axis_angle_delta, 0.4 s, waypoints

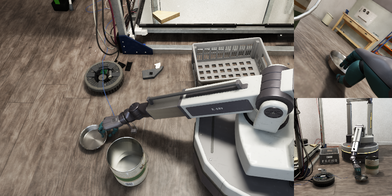R 763 -6 43, 42 16 -89, 83 33 45, 24, tips 15 27 122, 21 66 123, 4 67 123, -12 66 120, -28 65 108. Camera 302 600 1239, 19 -58 -79, -98 -18 -11

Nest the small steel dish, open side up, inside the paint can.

position: -0.1 0.5 -1.5; gripper: 0.8; thumb: 0.0 0.9 0.0; index: 0.0 -0.7 -0.1; middle: 0.0 -0.8 0.0; ring: 0.0 -1.0 0.0; little: 0.1 -0.7 0.0
